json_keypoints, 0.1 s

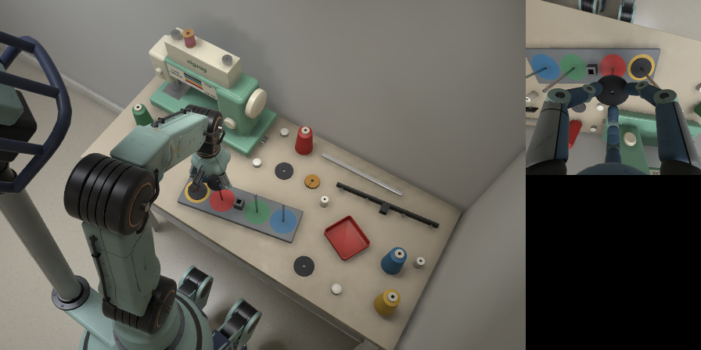R 312 78 151, 0 -1 -100, 30 96 -1, 38, tips 0 -27 146, 23 14 146, -24 13 146. Base. Camera -53 -358 1230, 36 28 -89, 56 -83 -3
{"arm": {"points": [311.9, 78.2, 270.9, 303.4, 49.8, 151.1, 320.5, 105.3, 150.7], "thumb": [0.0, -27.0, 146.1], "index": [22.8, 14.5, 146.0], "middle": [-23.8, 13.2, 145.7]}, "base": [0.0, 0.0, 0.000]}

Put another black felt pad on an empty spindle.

{"arm": {"points": [311.8, 78.2, 250.9, 305.5, 56.8, 131.0, 318.4, 98.3, 130.8], "thumb": [0.0, -17.2, 142.3], "index": [11.1, 7.1, 140.9], "middle": [-11.6, 6.3, 140.6]}, "base": [-0.1, 0.0, 0.000]}
